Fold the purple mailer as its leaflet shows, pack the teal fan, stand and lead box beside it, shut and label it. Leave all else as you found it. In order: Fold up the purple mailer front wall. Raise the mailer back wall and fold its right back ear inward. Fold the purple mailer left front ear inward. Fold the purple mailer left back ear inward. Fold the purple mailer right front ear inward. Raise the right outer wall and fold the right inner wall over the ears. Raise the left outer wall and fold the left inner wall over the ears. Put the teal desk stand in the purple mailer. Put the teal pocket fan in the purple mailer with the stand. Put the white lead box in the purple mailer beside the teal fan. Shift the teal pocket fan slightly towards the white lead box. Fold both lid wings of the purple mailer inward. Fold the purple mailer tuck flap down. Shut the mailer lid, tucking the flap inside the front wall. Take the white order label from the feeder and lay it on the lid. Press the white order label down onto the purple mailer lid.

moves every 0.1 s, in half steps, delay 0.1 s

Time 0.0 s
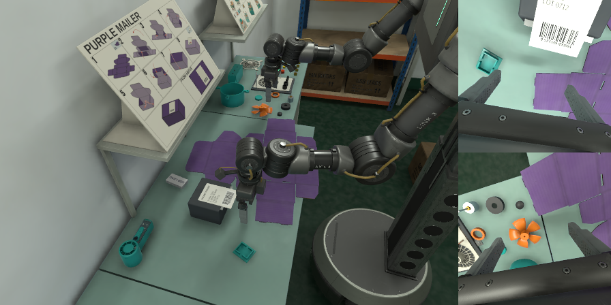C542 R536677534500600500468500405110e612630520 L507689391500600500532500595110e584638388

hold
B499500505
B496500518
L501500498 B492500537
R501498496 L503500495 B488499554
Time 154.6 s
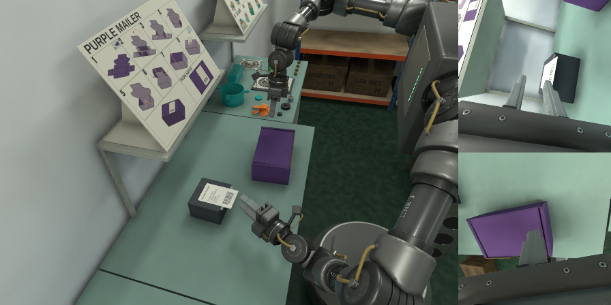C542 R531672485487597481520521596000e578583541 L501680390434501575502600500030e558632299

hold
hold
hold
L488524514
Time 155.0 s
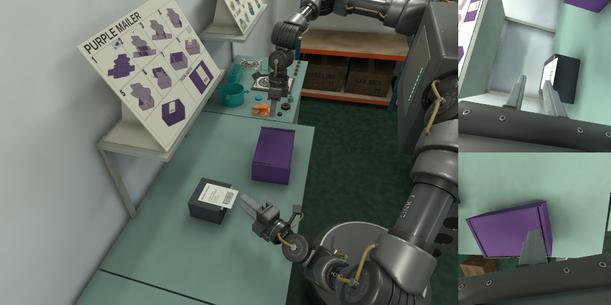C542 R531672485487597481520521596000e578582541 L501679391434501575501600499030e558632299

L479546527500500500497
L473552537
L474540535500500500491
L472522534
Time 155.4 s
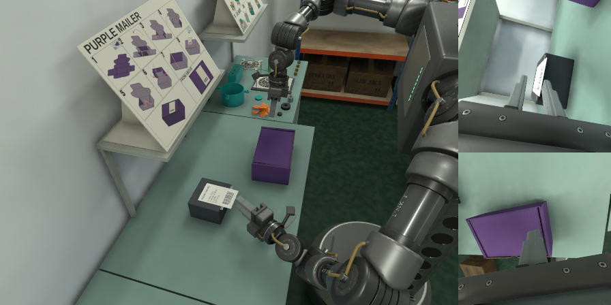C542 R531672485487597481520521596000e578582541 L497687396434501576501600500021e557638304

L474510531e480510530
L482502519e483500518
Le493498507
hold
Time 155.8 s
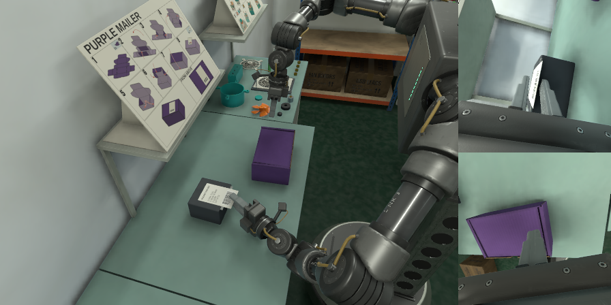C542 R531672485487597481520521596000e578582541 L492689401435501576501600500020e553642311

L501498498500500500480
hold
hold
hold
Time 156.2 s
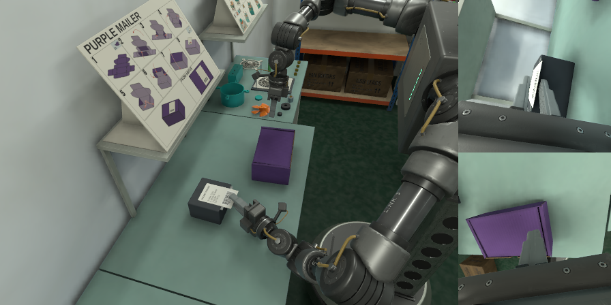C542 R531672485487597481520521596000e578582541 L492689401435501576501600500010e553642311

hold
L500496500500500500500
hold
hold
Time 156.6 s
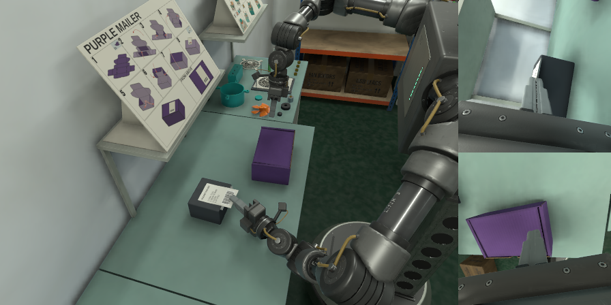C542 R531672485487597481520521596000e578582541 L492689401435501576502600500000e553642310

hold
hold
hold
L498500499
hold
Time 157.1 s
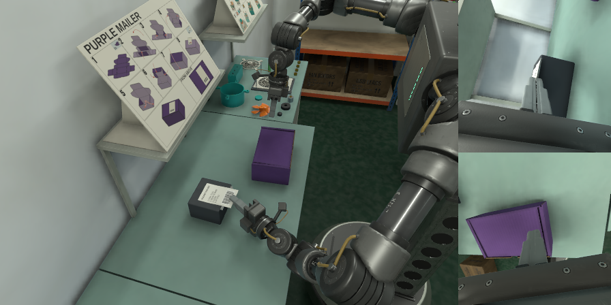C542 R531672485487597481520521596000e578582541 L492689401435501576502600500000e553642310

hold
L502492494
L507484490
L515474481
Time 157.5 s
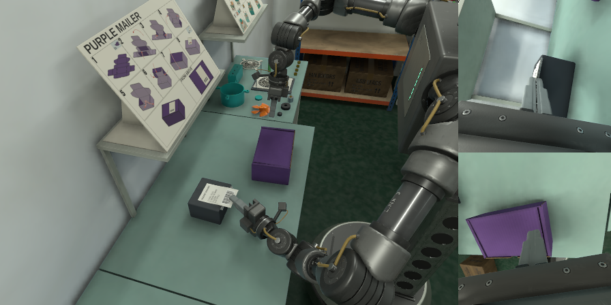C542 R531672485487597481520521596000e578582541 L493688400435501576502600500000e553641310

L522466479
L528456473
L533452479
L544454513
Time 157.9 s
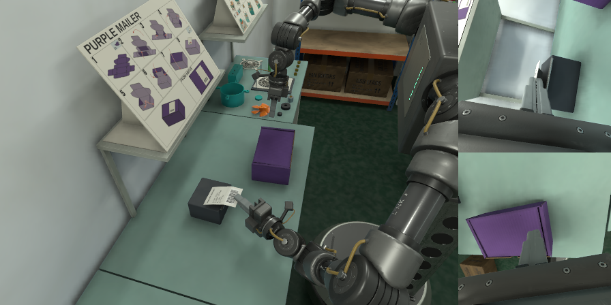C542 R531672485487597481520521596000e578582541 L497681396434502576502600499000e555636304

L554462551500498500500
L562466583500496500500
L564470594501494498500e491552545
L566472598503494499500e491564559
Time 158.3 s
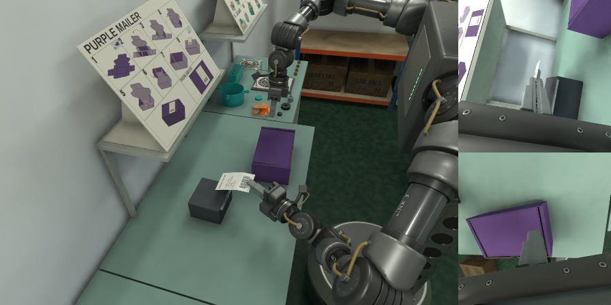C542 R531672485487597481520521596000e578582541 L508673406433502574502600499000e556636303

L567476601502494501500
L565480600500494500500
L565484600500494500500
L565490600e526592605
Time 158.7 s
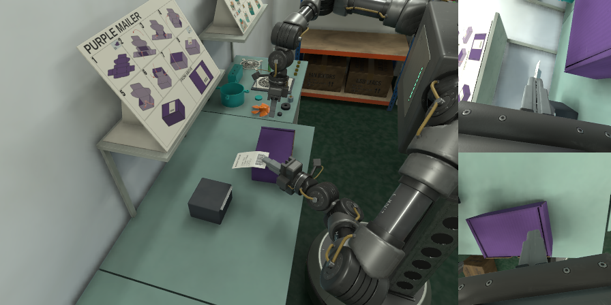C542 R531672485487597481520521596000e578582541 L521669426430502571503600500000e556651317

L565500600502496501500e537590612
L566508603502494501500e563592613
L565516600500494500500e579584612
L566522598e580568607
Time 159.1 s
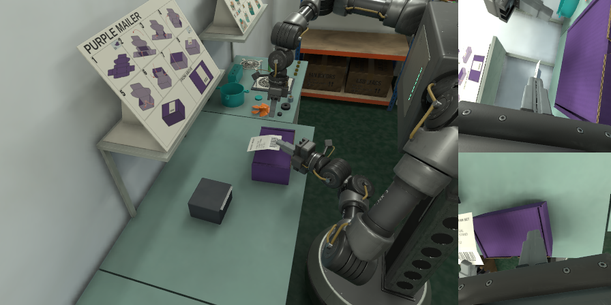C542 R531672485487597481520521596000e578582541 L534669446427501569502600501000e564669338

L564524592499498502500e584556593
L542516560e563534557
hold
hold
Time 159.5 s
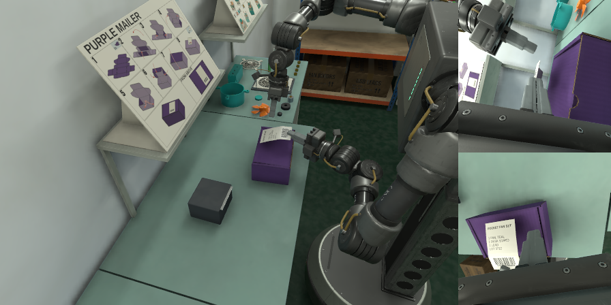C542 R532672485487597481520521596000e578582541 L544673461426501567501600500000e580681356

hold
hold
hold
L502514501497500491500
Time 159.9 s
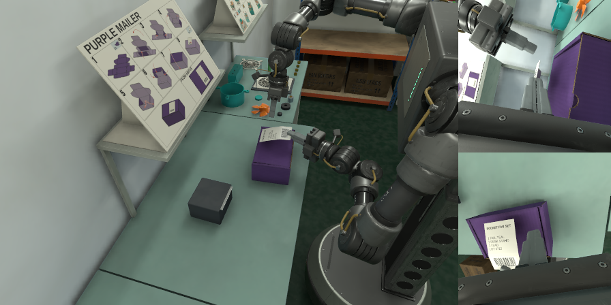C542 R531672485487597481520521596000e578582541 L544673461426501568502600500000e580681356

R498502496 L502526501495500479500
R491510474506502499500 L501534503494500474500
R482520449508502498500 L501534503494500474500
R477526431511502498500 L501534503494500474500
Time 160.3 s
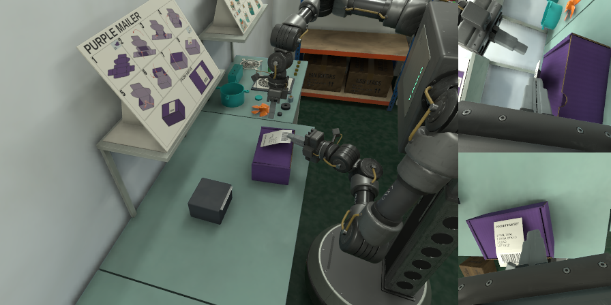C542 R530673482488598483520519596000e577583539 L545678462427513567515599497000e581681356

R473528429511502498500 L502530501495500475500
R479530435510502500500 L502520501497500483500
R483534447508502498500
R490538469
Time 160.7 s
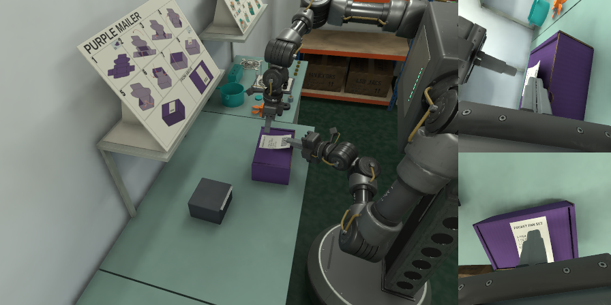C542 R525679469489599490522512597000e568586523 L545683462430525567528596494000e581681357

R495538487
R498532499
R500522500
R502516501
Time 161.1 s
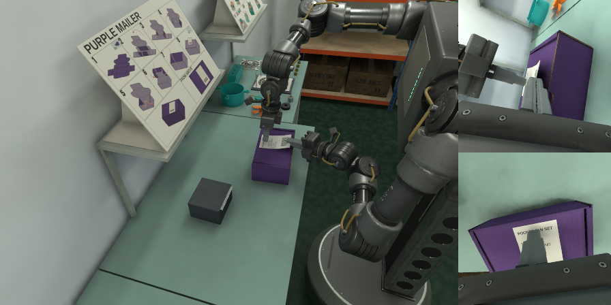C542 R524686466490599492522511597000e565591516 L545683462430525567528596494000e581681357

R500512500
R500512500
hold
hold
